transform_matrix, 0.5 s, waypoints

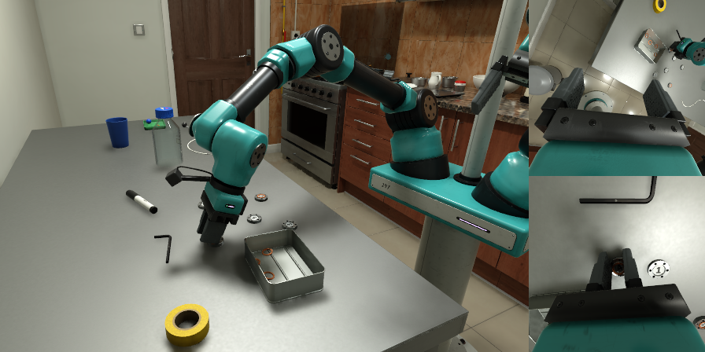R 817 -63 27, 36 -9 -93, -20 -98 2, 21. L 524 303 303, 57 -9 -81, 22 -94 26, 94. Camera 1044 505 407, -49 -78 -39, -85 53 1
right matrix: 0.911 -0.195 0.363 0.817 -0.174 -0.981 -0.091 -0.063 0.374 0.019 -0.927 0.027; gripper: 0.021
left matrix: 0.790 0.219 0.572 0.524 0.326 -0.941 -0.091 0.303 0.519 0.259 -0.815 0.303; gripper: 0.094

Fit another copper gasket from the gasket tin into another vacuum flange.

right gripper: 0.036
